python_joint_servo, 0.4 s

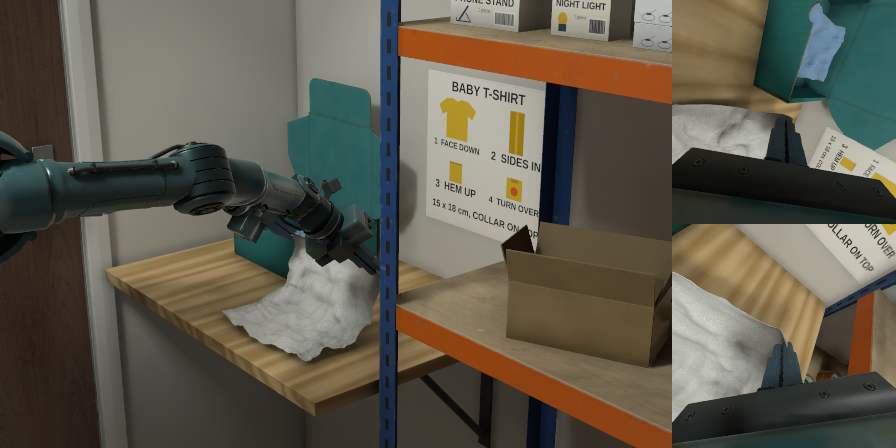R joints 87 2 -122 39 -111 39 -168, 752 -103 131, 70 -7 -71, 51 -64 57, 2. L joints 55 10 -45 55 12 -53 132, 741 148 127, 77 4 -64, 64 7 77, 2. Torso joints 437. Base. Camera -267 -1405 754, 56 77 -31, 81 -59 -1
right.servo_j([1.511, 0.039, -2.123, 0.673, -1.931, 0.678, -2.927])
right.gripper.move(0.002)
left.servo_j([0.963, 0.177, -0.786, 0.958, 0.202, -0.933, 2.300])
left.gripper.move(0.002)
torso.move(0.437)
base.move(0.000, 0.000, 0.000)

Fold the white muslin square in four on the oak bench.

right.servo_j([1.525, 0.055, -2.133, 0.719, -1.953, 0.685, -2.885])
right.gripper.move(0.000)
left.servo_j([0.955, 0.185, -0.785, 0.981, 0.197, -0.948, 2.305])
left.gripper.move(0.000)
